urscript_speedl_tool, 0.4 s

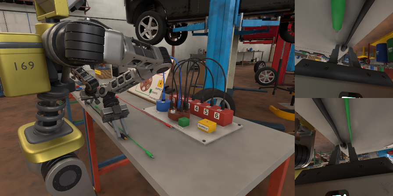R -108 338 625, 38 71 -59, 84 0 54, 24. L -399 339 1069, -39 70 60, -84 0 -54, 27. Base. Camera 355, 0 28 96, 100 1 0

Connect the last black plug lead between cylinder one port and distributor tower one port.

speedl(in_tool([0.006, 0.000, 0.004, 0.00, -0.01, 0.00]), a=5) # right
rq_move(255) # right
speedl(in_tool([0.005, 0.001, 0.006, 0.01, 0.01, -0.01]), a=5) # left
rq_move(254) # left
set_base([0.000, 0.000, 0.000])
